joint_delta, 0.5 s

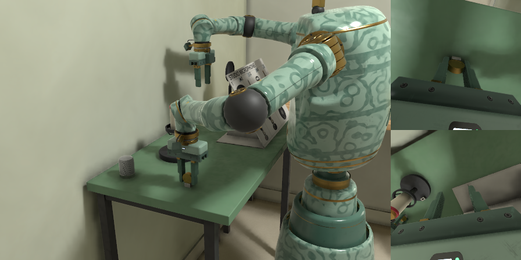R joints 106 34 -90 101 -120 113 50, 487 -139 220, 0 1 -100, -34 -94 -1, 53. L joints 73 62 -85 113 99 -92 -26, 426 300 25, 1 -1 -100, 96 -26 1, 30. Torso joints 297. Base. Camera 124 1265 528, 26 -91 -33, -96 -26 -3

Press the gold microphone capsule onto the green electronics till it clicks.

R500500500499500500499500 L577487516535603397483493 B500500500
